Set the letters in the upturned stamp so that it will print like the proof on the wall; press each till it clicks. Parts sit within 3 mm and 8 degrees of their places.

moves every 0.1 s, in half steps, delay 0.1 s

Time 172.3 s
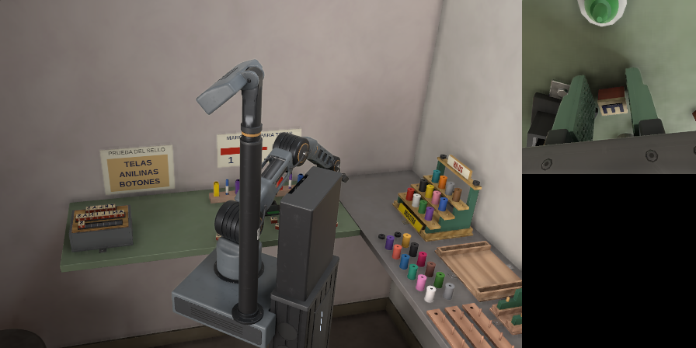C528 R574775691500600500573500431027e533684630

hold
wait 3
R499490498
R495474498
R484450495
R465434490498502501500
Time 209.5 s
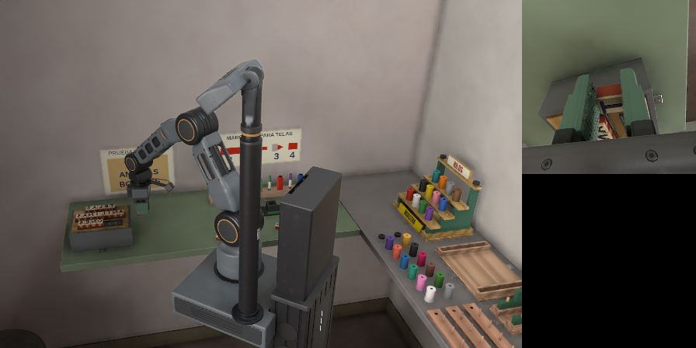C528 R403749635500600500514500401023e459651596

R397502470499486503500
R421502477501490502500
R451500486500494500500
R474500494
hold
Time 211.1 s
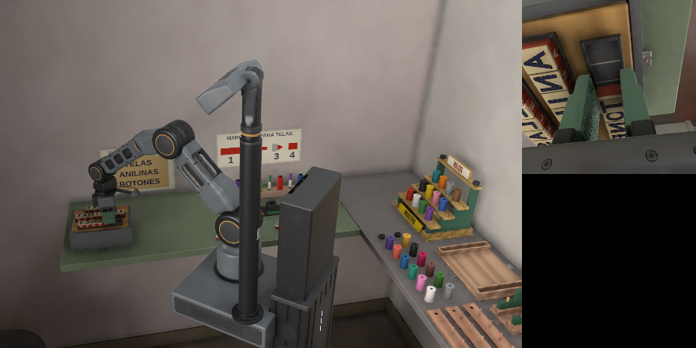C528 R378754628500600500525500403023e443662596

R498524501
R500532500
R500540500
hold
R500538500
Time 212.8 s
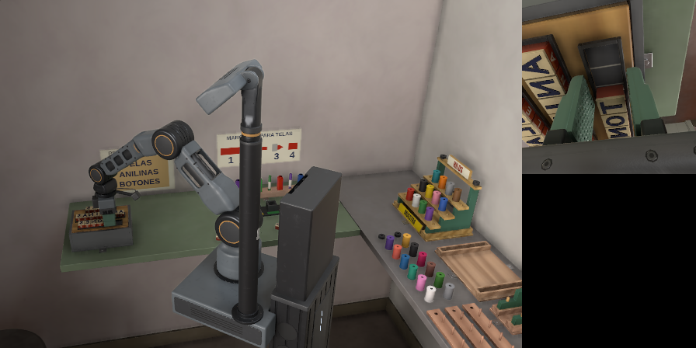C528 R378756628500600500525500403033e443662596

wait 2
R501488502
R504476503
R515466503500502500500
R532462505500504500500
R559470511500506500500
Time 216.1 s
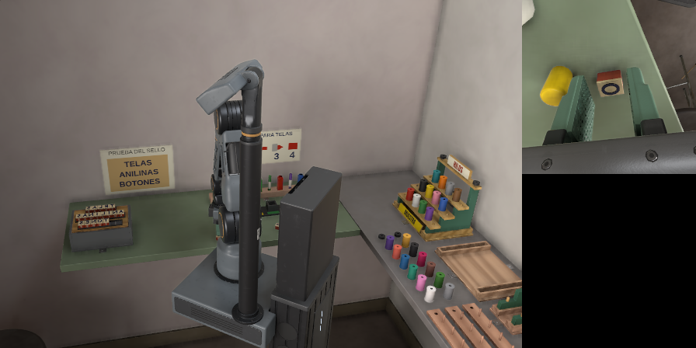C528 R475770637500600500493500400033e485645600

R500524500500502500467
R500518500
R500510500500500500500
hold
hold
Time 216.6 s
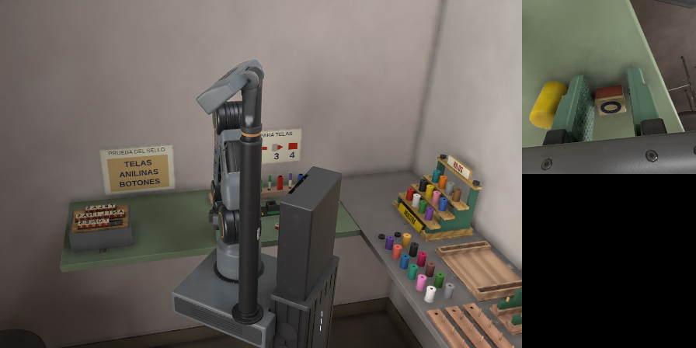C528 R475776637500600500492500400032e484648606

hold
hold
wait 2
R498496501
R496492500
R482486501500498500500
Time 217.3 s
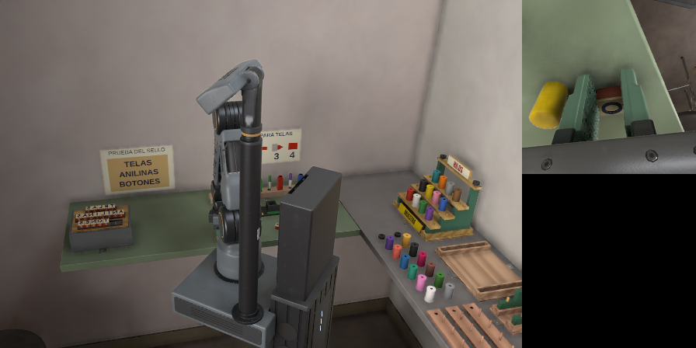C528 R475775637500600500492500400023e484647606

R464480501500496500500
R434472500500492500500
R407466501500490500500
R387462498500488500500
R375460496499488503500
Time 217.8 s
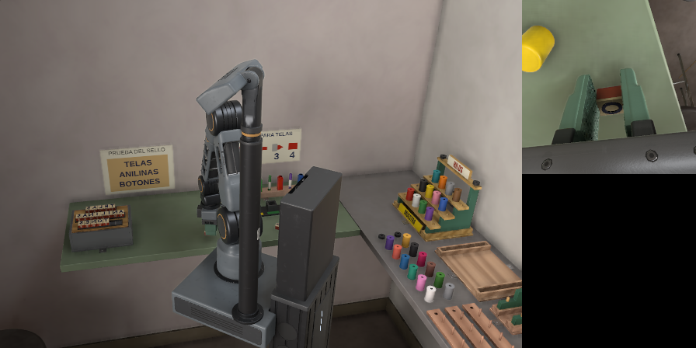C528 R459768637501600500498500400023e478645599

R369458495499488503500
R366458494498486501500
R367458491500486500500
R370462487501486502500
R369464486499486503500
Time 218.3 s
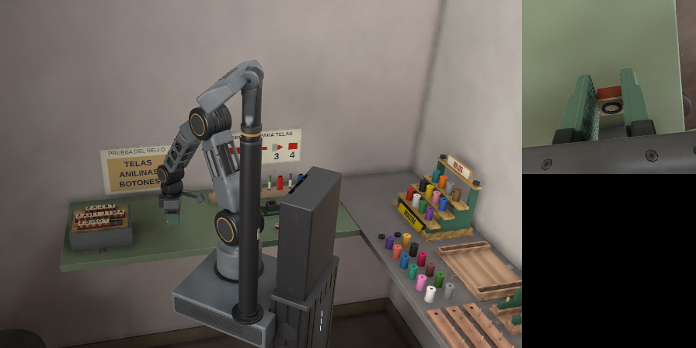C528 R429758636501600500509500400023e469646595

R369470486498486501500
R372476484498488501500
R376482482500488500500
R395488483500490500500
R417494486499492503500
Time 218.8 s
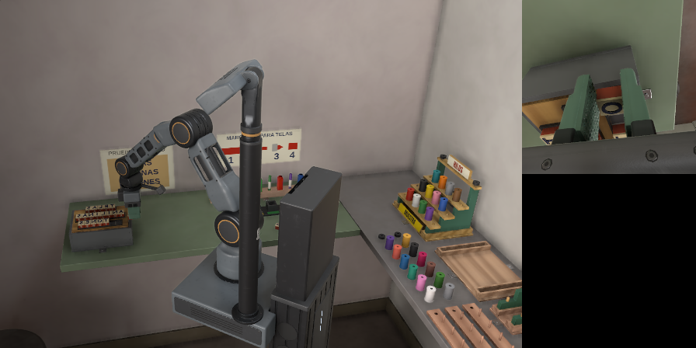C528 R396751631501600500520500402023e455653595

R450500491499494503500
R475502496
hold
hold
R500500500
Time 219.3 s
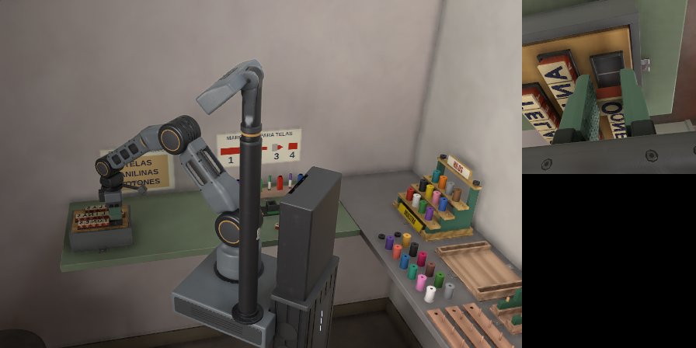C528 R383750629500600500525500403023e448658596

hold
hold
R500506500
R500512500
R500518500
R497518499
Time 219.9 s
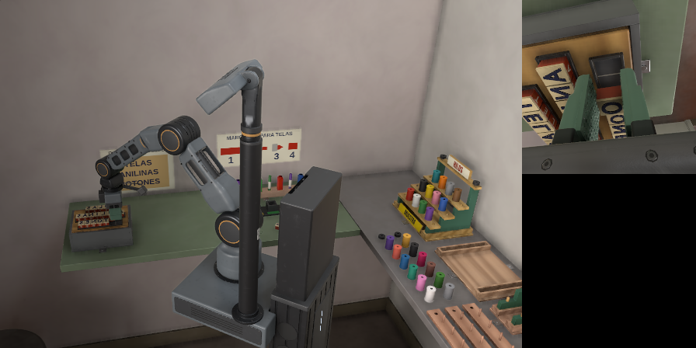C528 R383751629500600500525500403023e447658596

R497516499
R500518500
R500522500
R500524500
R500530500
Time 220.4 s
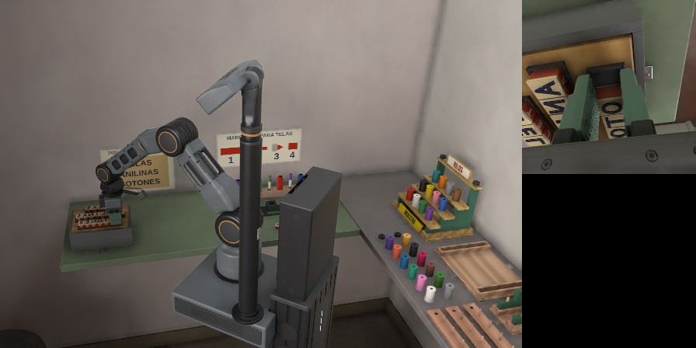C528 R383756629500600500525500403023e446660597

R500538500
R500540500
R500538500
R500518500
R500500500
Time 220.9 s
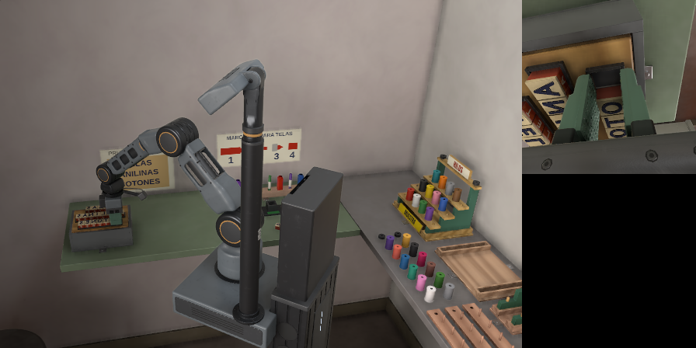C528 R383756629499600500525500403023e445660597

R500496500
R500494500
hold
hold
R500500500501500502510
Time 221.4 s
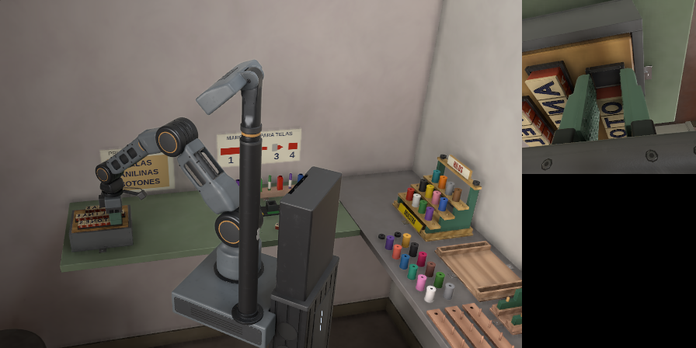C528 R383756629500600500525500403023e446660596

R498504501
hold
R500502500
hold
hold
hold
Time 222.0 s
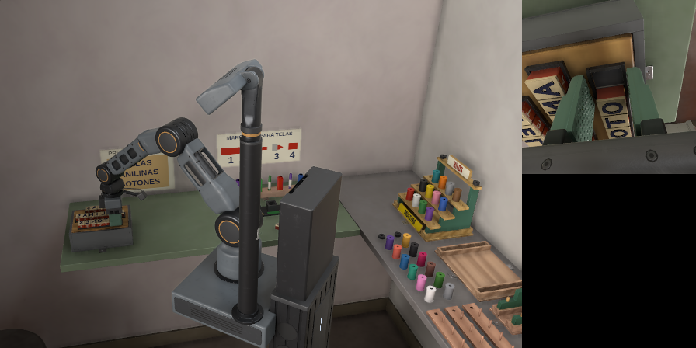C528 R383756629499600500525500403033e446660597

hold
R501490502
R501478502
R505470502
R514470501499498498500
R538480507499492498500
R563492511500486500500
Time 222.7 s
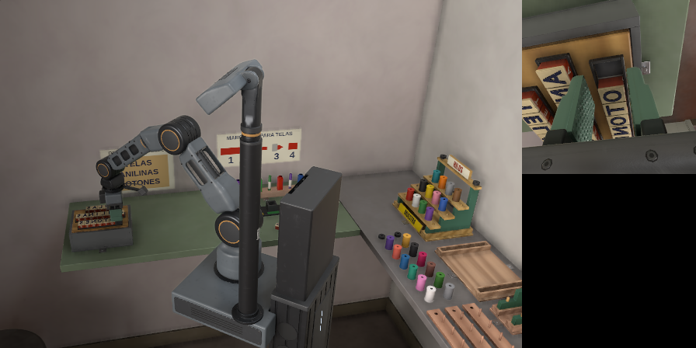C528 R384751629500600500525500403033e448657596

R591498516500482500500
R611498519500478500500
R623498521500476500500
R626500522500476500500
R626500522500476500500
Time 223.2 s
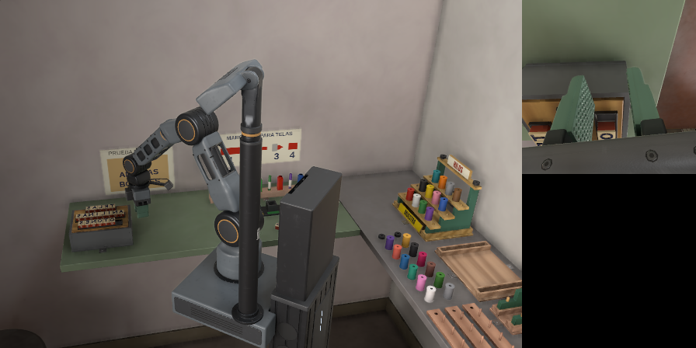C528 R408749633500600500541500409033e463648594

R626500522500474500500
R628500521500474500500
R628500521499476498500
R629500523501476497500
R627504524502474499500
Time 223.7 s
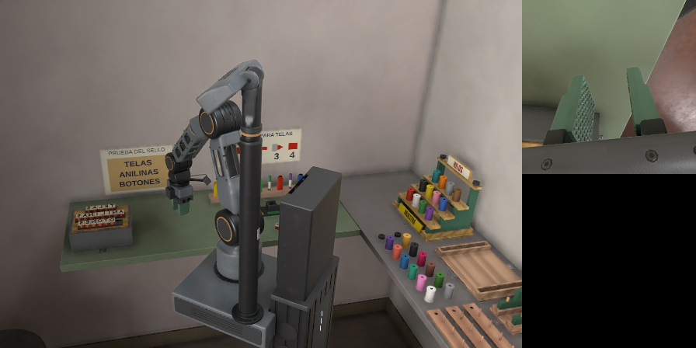C528 R442750639499600500560500420033e479642590

R627510524500474500500
R629516523499474498500
R627524524501476497500
R627528524502476499500
R629532523502474499500
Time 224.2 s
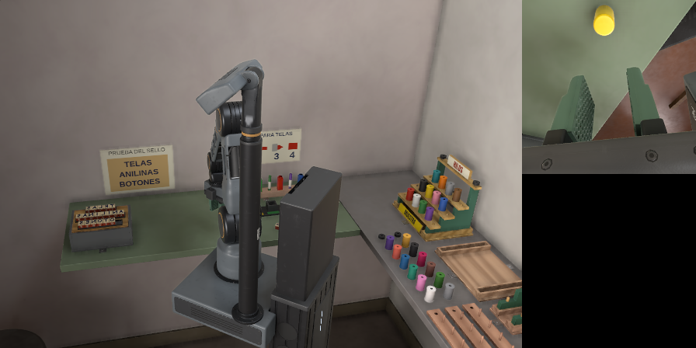C528 R478754645499600500578500438033e490641590

R629534523502474499500
R627536524501474497500
R625536525499476498500
R620536523499476498500
R607534521502480499500
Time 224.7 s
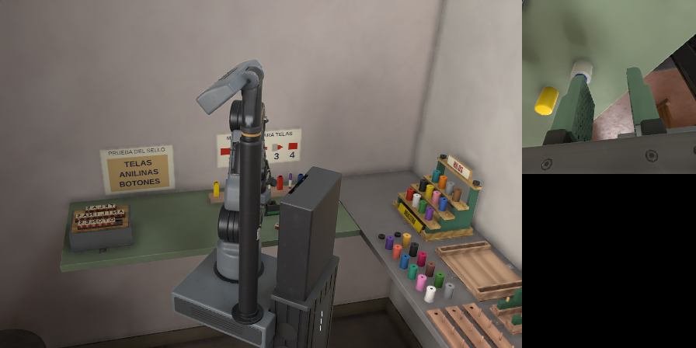C528 R508762650499600500589501455033e498644600

R579528516502484499500
R551524510501490497500
R526518506
R511512503
R503506501500500500500
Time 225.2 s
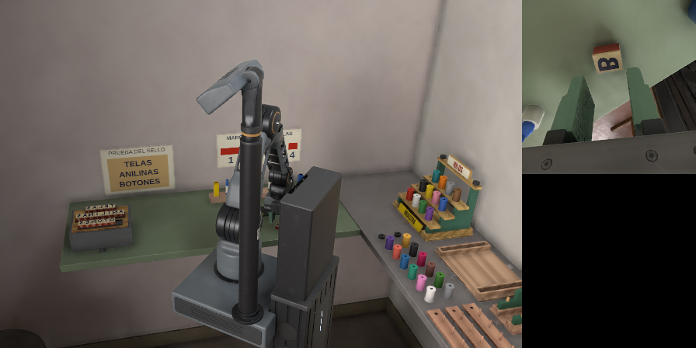C528 R527769653500600500594500466033e508650608

hold
hold
hold
R499510503
R499522503500498500500
R498528501
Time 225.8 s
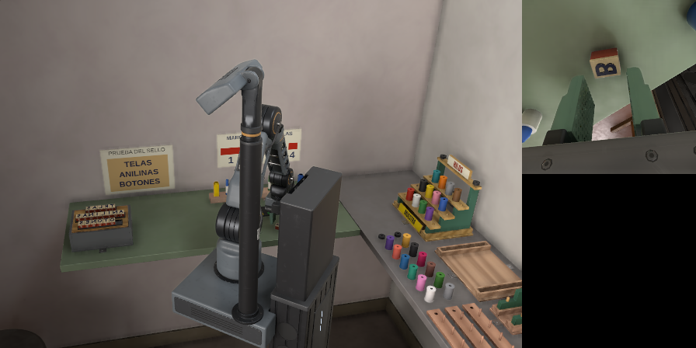C528 R527770653500600500594500466033e509650609

R500524500500500500467
R500516500
R501510502
hold
hold
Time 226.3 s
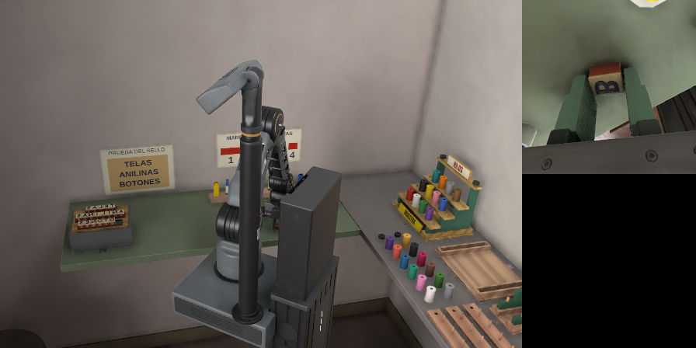C528 R527776653500600500594500467024e510653613

hold
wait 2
R500494500
R497486499500498500500
R485472497500492500500
R465460494500484500500
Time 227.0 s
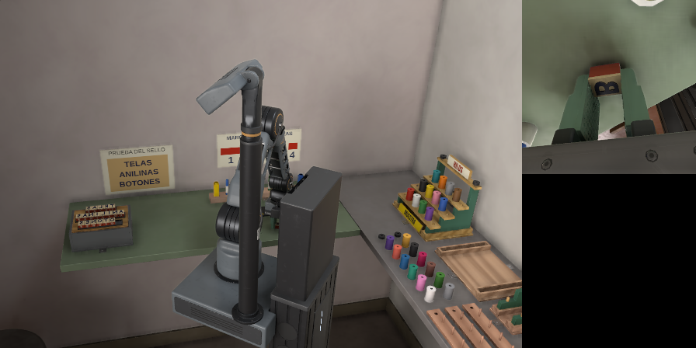C528 R526774653500600500595500467023e510652612

R437450489500472500500
R412446485500462500500
R394444481500452500500
R384444480501448502500
R377448479499446503500
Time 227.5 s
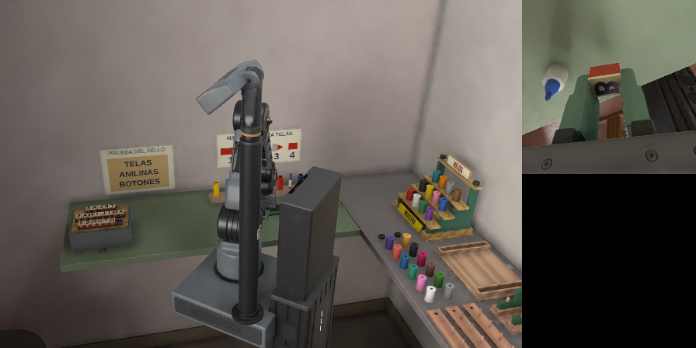C528 R509762650501600500600499495023e498644600

R377454479498444501500
R377464479498444501500
R377474479499444503500
R375486480499444503500
R375496480499444503500
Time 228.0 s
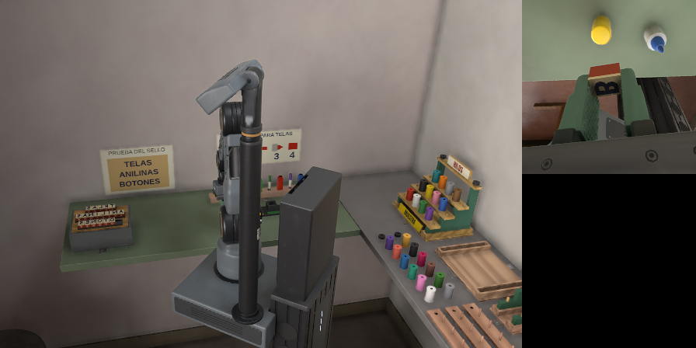C528 R477751645501600500590499543023e489641587

R377502479498446501500
R377502479498444501500
R377500479499444503500
R375500480499444503500
R375500480499446503500
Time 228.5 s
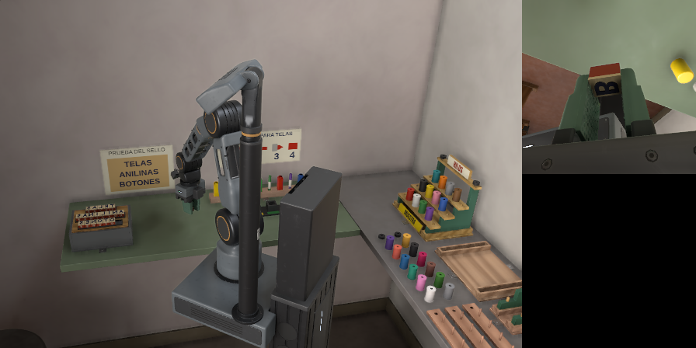C528 R444750640501600500558500581023e480642590

R375502480499446503500
R375502480499444503500
R375502480500444500500
R377502481500446500500
R380502482499448503500
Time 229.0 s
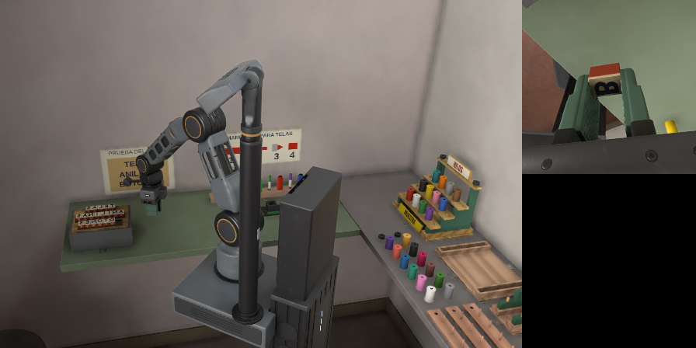C528 R412750634501600500513500599023e464648594

R397502484499456503500
R423502488499464503500
R452500492500478500500
R476500497500490500500
R491500500
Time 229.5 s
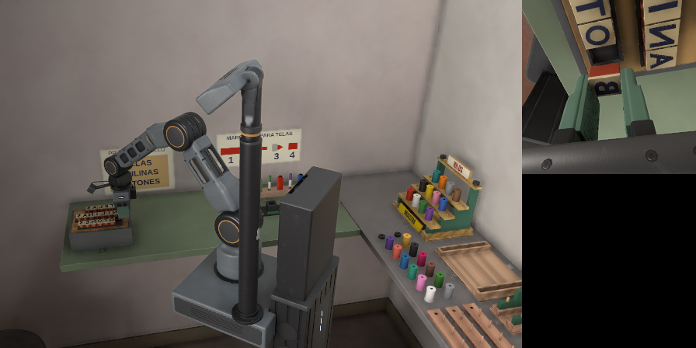C528 R389750630500600500477500597023e451655595

hold
R498500501
hold
R500502500
R499508498
R496514497500498500500
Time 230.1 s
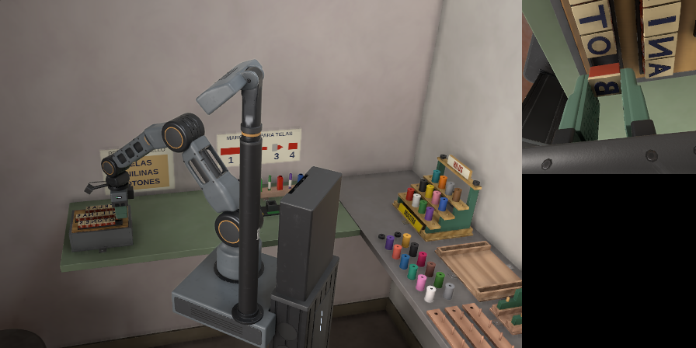C528 R388750631500600500476500597023e450656596

R496516497
R496516500
R497516499
R498518501
R500522500
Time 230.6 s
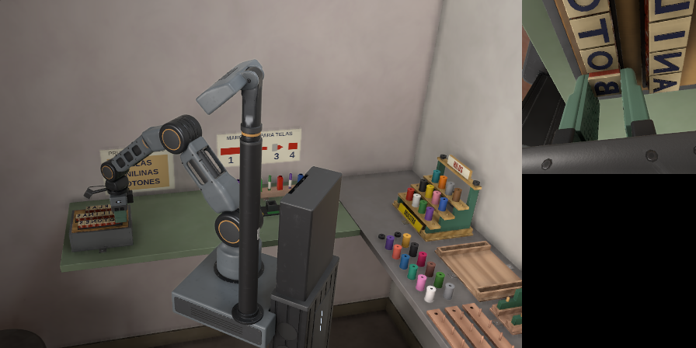C528 R387755630500600500475500597023e448657596

R501526502
R500532500
R500540500
R500542500
R500538500
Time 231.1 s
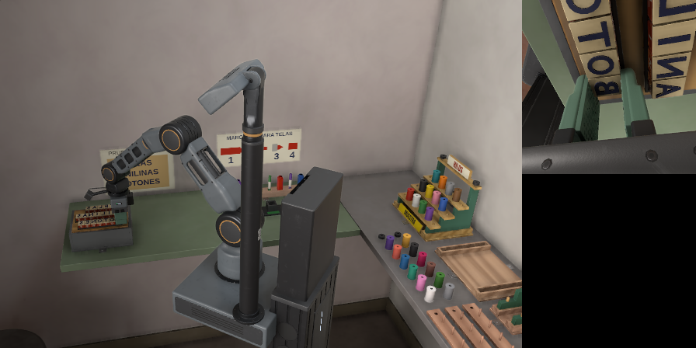C528 R387756630500600500475500597023e447658597

R500518500
R500500500
R500496500
hold
hold
